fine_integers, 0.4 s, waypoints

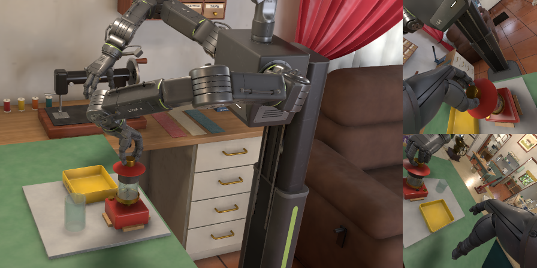R 472 -203 1145, 0 0 -100, 87 49 0, 81, tips 13 -11 103, 20 89 104, 5 90 105, -8 34 56, -18 33 50. L 466 88 1064, 0 0 -100, 87 49 0, 25, tips 12 -21 104, 20 -58 105, 5 -58 105, -9 -34 55, -18 -33 49. Base. Camera 906 1367 1793, -41 -81 -42, -91 40 11
47209,-20345,114451,15804,27119,45,8060,1264,-1061,10321,1983,8893,10430,526,8962,10528,-834,3369,5566,-1821,3282,5031,46641,8754,106408,-15845,-27121,-2,2461,1177,-2059,10406,2019,-5750,10542,490,-5812,10469,-852,-3403,5473,-1777,-3311,4933,0,0,0

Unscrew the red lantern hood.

47204,-20288,114462,15812,27105,38,8060,1252,-1034,10330,1988,8897,10428,530,8963,10528,-830,3391,5513,-1791,3318,5020,46695,8867,106424,-4831,-31099,-56,861,1669,-5144,9194,1772,-3929,9965,451,-4373,9881,-848,-3397,5124,-1688,-3314,4619,19,-1,0
